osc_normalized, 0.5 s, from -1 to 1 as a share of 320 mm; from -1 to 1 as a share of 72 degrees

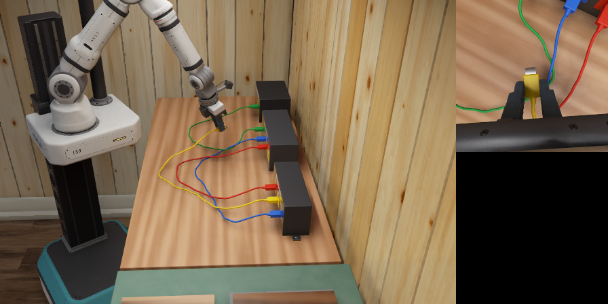R 298 461 104, -1 33 -94, 100 -3 -2, 20. Base. Camera 1619 -412 935, -71 49 -51, 57 82 0

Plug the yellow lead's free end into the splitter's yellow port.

[0.403, 0.055, -0.105, -0.002, 0.001, -0.361, 1.00, 0.000, 0.000, 0.000]
